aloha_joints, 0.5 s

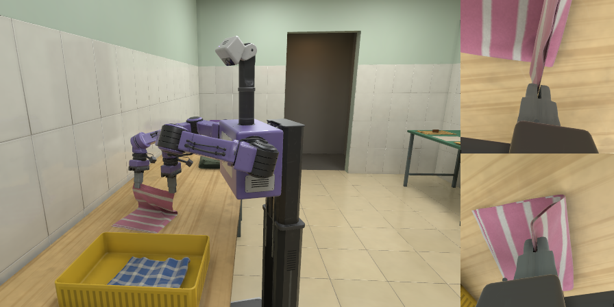R joints 94 69 79 108 -62 -85 95, 503 -286 134, 11 18 -98, -53 -82 -21, 3. L joints 104 -16 75 81 -47 -88 86, 345 -183 135, 0 1 -100, -54 -84 -1, 2. Torso joints 737. Base. Camera 353 1106 616, -20 -95 -24, -98 21 -1
[1.817, -0.278, 1.300, 1.421, -0.822, -1.537, 1.498, 0.02, 1.649, 1.203, 1.382, 1.879, -1.077, -1.487, 1.662, 0.03, 0.737, 0.000, 0.000, 0.000]

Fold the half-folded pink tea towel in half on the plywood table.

[1.815, -0.264, 1.301, 1.434, -0.831, -1.525, 1.491, 0.00, 1.654, 1.187, 1.377, 1.867, -1.071, -1.499, 1.678, 0.01, 0.737, 0.000, 0.000, 0.000]
